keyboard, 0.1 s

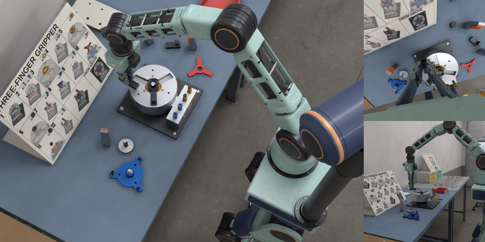R -155 1687 869, 0 100 0, 55 0 84, 13. Base. Camera 1849, 1 92 39, 100 -1 0

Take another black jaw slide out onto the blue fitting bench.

> a14 f7 s14 e3 x13
